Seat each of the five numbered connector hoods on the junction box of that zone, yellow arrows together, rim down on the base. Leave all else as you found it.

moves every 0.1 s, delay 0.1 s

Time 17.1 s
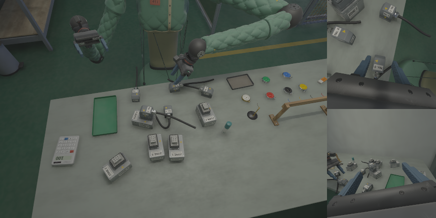C558 R414651424551510415417483448110e363752533 L509696422451587488477500597058e652637475

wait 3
L499499501
hold
L499499501
hold
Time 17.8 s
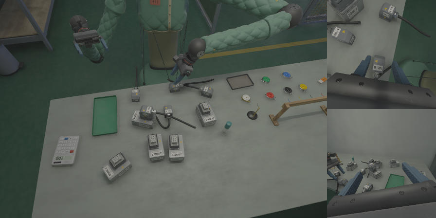C558 R414651424551510415417483448110e363752533 L508696422451587488477500597058e652637474

hold
hold
L501507500
L501516499
L501525499
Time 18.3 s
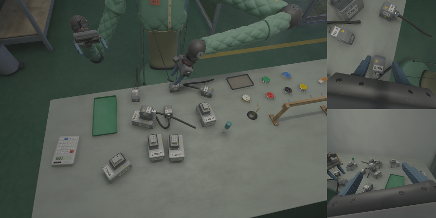C558 R414651424551510415417483448110e363752533 L509699421451587488477500597058e651638474

L500529500
L500527500e496512496
L500522501
L501515501
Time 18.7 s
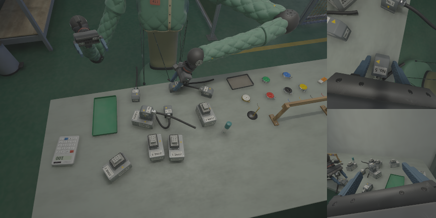C558 R414651424551510415417483448110e363752533 L508711421451587489477500597058e651643473

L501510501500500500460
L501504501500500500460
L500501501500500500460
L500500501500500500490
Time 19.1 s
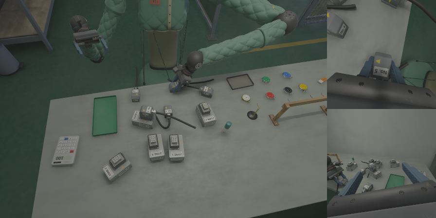C558 R414651424551510415417483448110e363752533 L509714421451587489477500597042e651645474

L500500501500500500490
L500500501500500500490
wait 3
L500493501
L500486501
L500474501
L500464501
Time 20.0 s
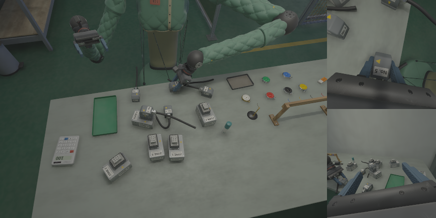C558 R414652424551510415417483448110e363752533 L509711421451587489477500597042e651643474

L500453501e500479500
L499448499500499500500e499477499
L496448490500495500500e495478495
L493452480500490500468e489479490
